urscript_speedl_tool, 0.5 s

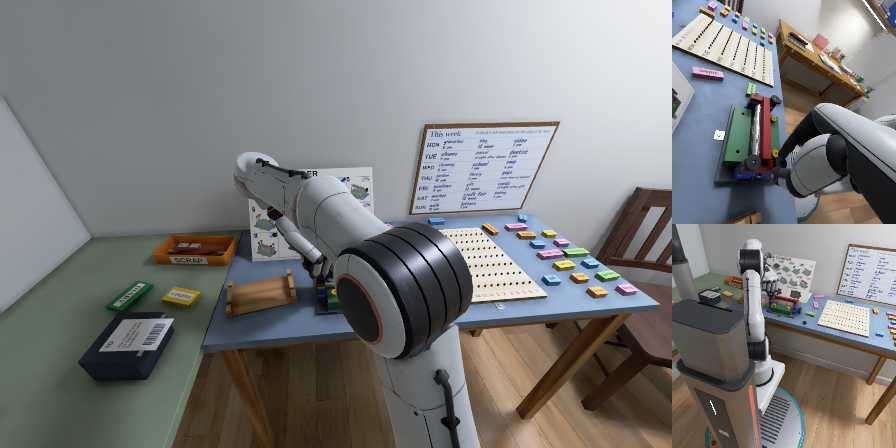R -39 467 488, -1 100 0, 94 1 -35, 7, tips 21 47 177, 22 87 178, 10 64 89, -14 60 80, -31 60 73. Base. Camera 577, 0 54 84, 100 0 0

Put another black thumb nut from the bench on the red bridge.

speedl(in_tool([0.001, 0.000, -0.003, 0.00, 0.00, 0.00]), a=5)
rq_move(230)
set_thumb([0.008, -0.036, 0.007])
set_index([-0.005, 0.030, 0.007])
set_middle([-0.002, -0.004, -0.002])
set_ring([-0.001, -0.003, -0.001])
set_little([0.001, -0.002, 0.002])
set_base([0.000, 0.000, 0.000])
